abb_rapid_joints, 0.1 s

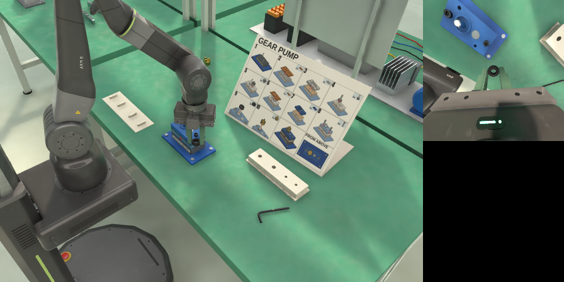R joints 18 22 113 -1 45 120, 360 -168 115, 0 -1 -100, 68 -73 1, 25. Torso joints 477. Base. Camera -110 -808 879, 46 55 -70, 78 -63 1
MoveAbsJ [17.9,21.7,112.7,-0.8,45.5,119.9], vmax, fine, tool0;
g_MoveTo 24.7;
Set_torso [477.1];
Set_base [0.0,0.0,0.0];

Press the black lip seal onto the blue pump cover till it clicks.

MoveAbsJ [7.3,18.7,112.4,-0.1,48.6,117.5], vmax, fine, tool0;
g_MoveTo 13.5;
Set_base [-0.1,0.0,0.0];
